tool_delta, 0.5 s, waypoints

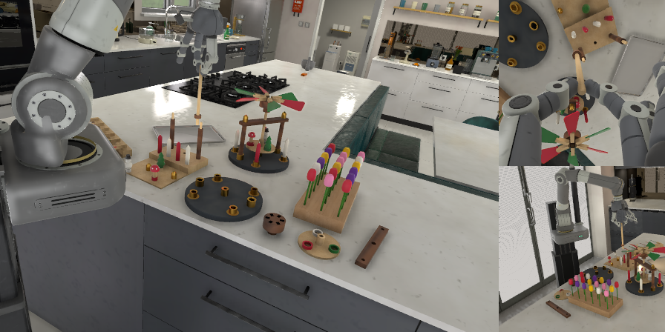R -119 213 1119, -4 100 8, -56 -9 82, 4, tips 0 -16 175, 30 98 175, 0 12 178, -30 98 175. Base. Camera 569, 6 43 90, 99 -14 0

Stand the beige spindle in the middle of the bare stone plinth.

R502357514501501502496t500510496i500500500m500484493r500500500 B500500500
